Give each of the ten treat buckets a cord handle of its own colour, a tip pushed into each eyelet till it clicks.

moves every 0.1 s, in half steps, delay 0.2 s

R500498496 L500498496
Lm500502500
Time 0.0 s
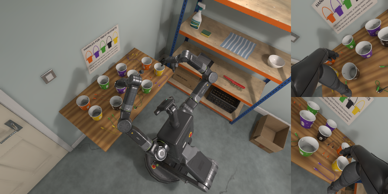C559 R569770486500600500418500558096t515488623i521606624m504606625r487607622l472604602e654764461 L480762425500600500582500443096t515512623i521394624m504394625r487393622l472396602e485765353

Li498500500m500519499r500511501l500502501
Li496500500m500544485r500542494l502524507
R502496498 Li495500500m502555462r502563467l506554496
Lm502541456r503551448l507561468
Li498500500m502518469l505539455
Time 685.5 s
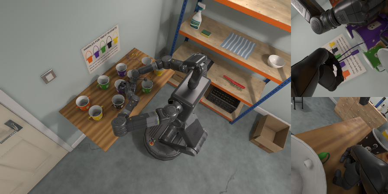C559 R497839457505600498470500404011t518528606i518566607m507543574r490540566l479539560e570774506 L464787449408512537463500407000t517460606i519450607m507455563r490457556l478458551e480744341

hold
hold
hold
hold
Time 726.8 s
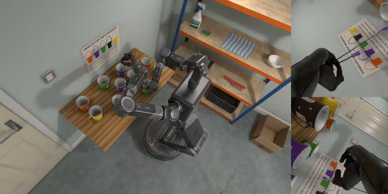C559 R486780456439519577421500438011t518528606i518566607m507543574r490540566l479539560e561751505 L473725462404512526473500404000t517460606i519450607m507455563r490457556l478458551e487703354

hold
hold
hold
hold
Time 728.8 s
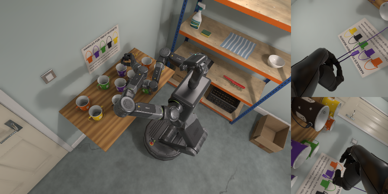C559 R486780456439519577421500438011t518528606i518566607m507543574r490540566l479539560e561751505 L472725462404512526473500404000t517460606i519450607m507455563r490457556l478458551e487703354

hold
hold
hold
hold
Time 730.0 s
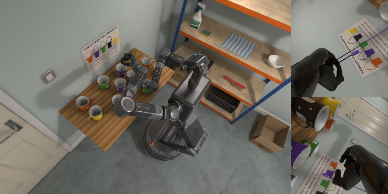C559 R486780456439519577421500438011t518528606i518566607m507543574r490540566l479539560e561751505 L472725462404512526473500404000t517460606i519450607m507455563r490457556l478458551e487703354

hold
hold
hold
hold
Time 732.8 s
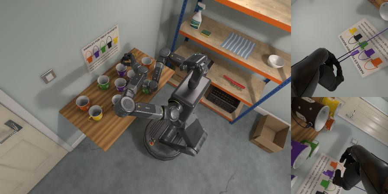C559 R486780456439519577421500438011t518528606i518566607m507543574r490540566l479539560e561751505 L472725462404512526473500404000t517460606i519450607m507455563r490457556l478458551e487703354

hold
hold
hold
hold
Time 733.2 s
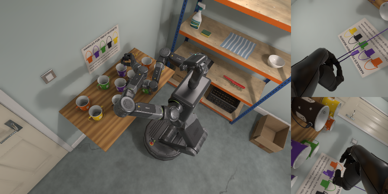C559 R486780456439519577421500438011t518528606i518566607m507543574r490540566l479539560e561751505 L472725462404512526473500404000t517460606i519450607m507455563r490457556l478458551e487703354

hold
hold
hold
hold
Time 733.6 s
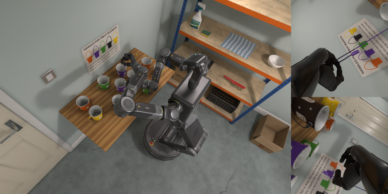C559 R486780456439519577421500438011t518528606i518566607m507543574r490540566l479539560e561751505 L472725462404512526473500404000t517460606i519450607m507455563r490457556l478458551e487703354

hold
hold
hold
hold
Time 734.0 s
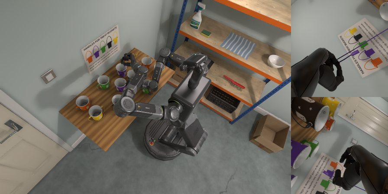C559 R486780456439519577421500438011t518528606i518566607m507543574r490540566l479539560e561751505 L472725462404512526473500404000t517460606i519450607m507455563r490457556l478458551e487703354

hold
hold
hold
hold
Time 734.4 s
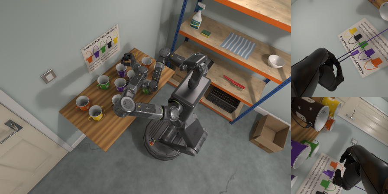C559 R486780456439519577421500438011t518528606i518566607m507543574r490540566l479539560e561751505 L472725462404512526473500404000t517460606i519450607m507455563r490457556l478458551e487703354

hold
hold
hold
hold
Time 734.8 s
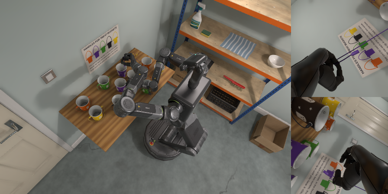C559 R486780456439519577421500438011t518528606i518566607m507543574r490540566l479539560e561751505 L472725462404512526473500404000t517460606i519450607m507455563r490457556l478458551e487703354

hold
hold
hold
hold
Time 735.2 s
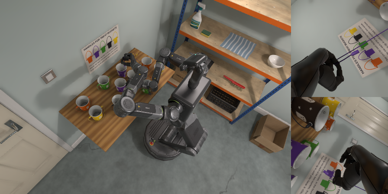C559 R486780456439519577421500438011t518528606i518566607m507543574r490540566l479539560e561751505 L472725462404512526473500404000t517460606i519450607m507455563r490457556l478458551e487703354

hold
hold
hold
hold
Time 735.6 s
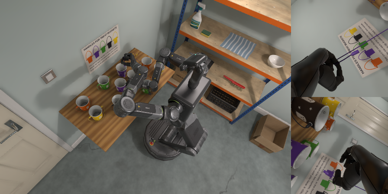C559 R486780456439519577421500438011t518528606i518566607m507543574r490540566l479539560e561751505 L472725462404512526473500404000t517460606i519450607m507455563r490457556l478458551e487703354

hold
hold
hold
hold
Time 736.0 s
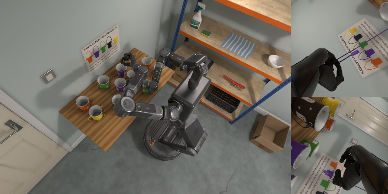C559 R486780456439519577421500438011t518528606i518566607m507543574r490540566l479539560e561751505 L472725462404512526473500404000t517460606i519450607m507455563r490457556l478458551e487703354

hold
hold
hold
hold
hold
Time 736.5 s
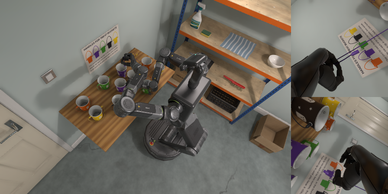C559 R486780456439519577421500438011t518528606i518566607m507543574r490540566l479539560e561751505 L472725462404512526473500404000t517460606i519450607m507455563r490457556l478458551e487703354

hold
hold
hold
hold
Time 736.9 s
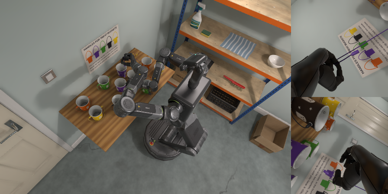C559 R486780456439519577421500438011t518528606i518566607m507543574r490540566l479539560e561751505 L472725462404512526473500404000t517460606i519450607m507455563r490457556l478458551e487703354

hold
hold
hold
hold
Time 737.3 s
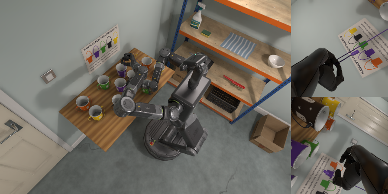C559 R486780456439519577421500438011t518528606i518566607m507543574r490540566l479539560e561751505 L472725462404512526473500404000t517460606i519450607m507455563r490457556l478458551e487703354

hold
hold
hold
hold
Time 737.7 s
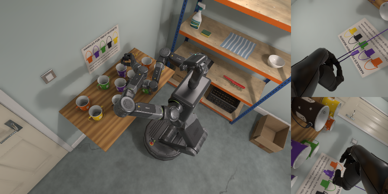C559 R486780456439519577421500438011t518528606i518566607m507543574r490540566l479539560e561751505 L472725462404512526473500404000t517460606i519450607m507455563r490457556l478458551e487703354

hold
hold
hold
hold
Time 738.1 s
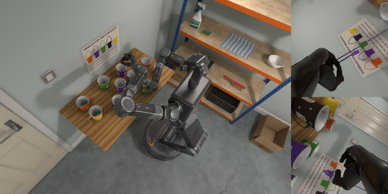C559 R486780456439519577421500438011t518528606i518566607m507543574r490540566l479539560e561751505 L472725462404512526473500404000t517460606i519450607m507455563r490457556l478458551e487703354

hold
hold
hold
hold
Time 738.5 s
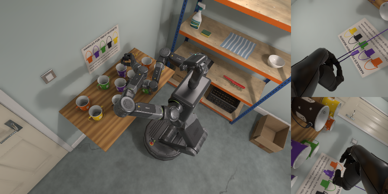C559 R486780456439519577421500438011t518528606i518566607m507543574r490540566l479539560e561751505 L472725462404512526473500404000t517460606i519450607m507455563r490457556l478458551e487703354

hold
hold
hold
hold
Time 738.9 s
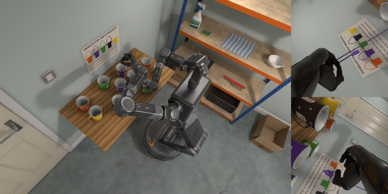C559 R486780456439519577421500438011t518528606i518566607m507543574r490540566l479539560e561751505 L472725462404512526473500404000t517460606i519450607m507455563r490457556l478458551e487703354

hold
hold
hold
hold
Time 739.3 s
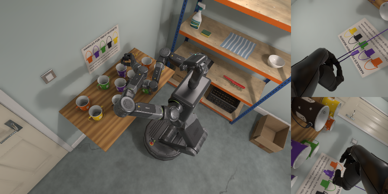C559 R486780456439519577421500438011t518528606i518566607m507543574r490540566l479539560e561751505 L472725462404512526473500404000t517460606i519450607m507455563r490457556l478458551e487703354

hold
hold
hold
R502498504
